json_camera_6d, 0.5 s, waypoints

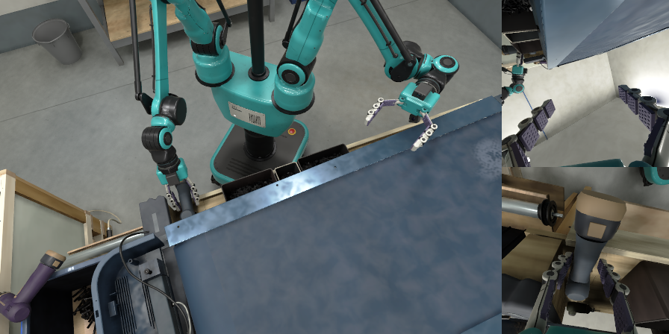R -215 118 947, 19 78 60, 95 -29 8, 52. L 351 -81 718, -66 71 -23, 73 55 -40, 116. Camera 936, -6 -44 -90
{"right": {"position": [-0.215, 0.118, 0.947], "rotation": [-0.237, -0.560, 0.794, 0.954, -0.290, 0.080], "gripper": 0.052}, "left": {"position": [0.351, -0.081, 0.718], "rotation": [0.163, 0.433, 0.886, 0.730, 0.552, -0.404], "gripper": 0.116}}

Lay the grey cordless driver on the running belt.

{"right": {"position": [-0.210, 0.134, 0.958], "rotation": [-0.235, -0.563, 0.793, 0.955, -0.287, 0.079], "gripper": 0.052}, "left": {"position": [0.351, -0.081, 0.718], "rotation": [0.168, 0.431, 0.886, 0.726, 0.554, -0.407], "gripper": 0.116}}
